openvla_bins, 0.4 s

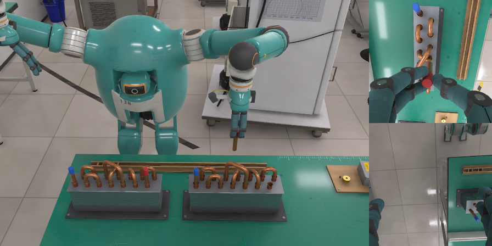R -539 -169 1125, 2 79 61, 100 1 -3, 126, tips 0 -75 146, 12 74 147, -12 74 147. L 149 24 1026, 1 81 58, 4 -58 81, 4, tips 0 10 144, 12 -11 146, -12 -10 146. Base. Camera 1748, -1 -79 -61

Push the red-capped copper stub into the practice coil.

128 128 128 128 128 128 255 128 128 128 128 128 128 128 128 128 194 157 120 127 128 128 0 128 128 128 128 128 128 128 128 128 128 128 128
